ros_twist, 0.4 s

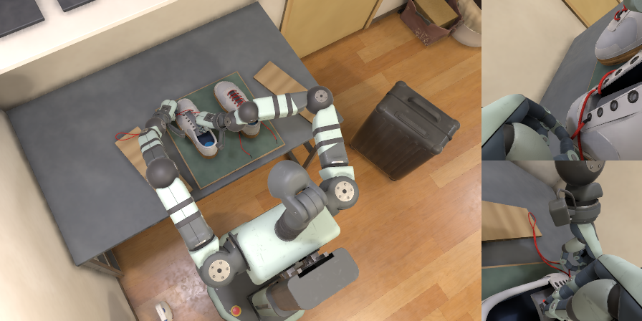R 535 7 881, 8 10 -99, 86 50 12, 0, tips 11 34 106, 15 42 105, 5 37 56, -8 35 49. L 664 55 837, 14 -19 -97, -74 63 -23, 0, tips 15 -34 91, 16 -43 91, 5 -38 52, -8 -36 47. Base. Camera -30 280 2260, 27 -23 -94, -51 -86 6

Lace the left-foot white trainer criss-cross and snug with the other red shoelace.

right_twist: {linear: {x: -0.014, y: -0.002, z: -0.044}, angular: {x: 0.00, y: 0.00, z: 0.00}}
right_gripper: {position: 0.000}
right_thumb: {thumb_x: 0.000, thumb_y: 0.000, thumb_z: 0.000}
right_index: {index_x: 0.000, index_y: 0.000, index_z: 0.000}
right_middle: {middle_x: 0.000, middle_y: 0.000, middle_z: 0.000}
right_ring: {ring_x: 0.000, ring_y: 0.000, ring_z: 0.002}
left_twist: {linear: {x: -0.008, y: -0.010, z: 0.002}, angular: {x: 0.00, y: 0.00, z: 0.00}}
left_gripper: {position: 0.000}
left_thumb: {thumb_x: 0.000, thumb_y: 0.000, thumb_z: 0.000}
left_index: {index_x: 0.000, index_y: 0.000, index_z: 0.000}
left_middle: {middle_x: 0.000, middle_y: 0.000, middle_z: 0.000}
left_ring: {ring_x: 0.000, ring_y: 0.000, ring_z: 0.000}
cmd_vel: {linear: {x: 0.000, y: 0.000}, angular: {z: 0.000}}
